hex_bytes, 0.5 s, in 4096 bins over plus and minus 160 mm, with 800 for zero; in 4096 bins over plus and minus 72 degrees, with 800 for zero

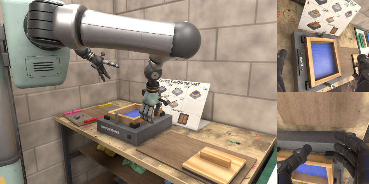R 59 315 901, -1 95 31, -67 22 -71, 40, tips 0 -30 145, 23 28 147, 0 28 146, -23 28 146. L -169 133 1255, 79 61 8, 48 -54 -69, 126, tips 0 76 145, 23 -102 129, 0 -74 146, -23 -103 129. Base. Camera 477, 0 21 98, 100 2 0

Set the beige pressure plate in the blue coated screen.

D957AC6E677F7A0846AE38008008008008008008008008008008008007FF805801800800800010800800800800800800800800800800800800800800800
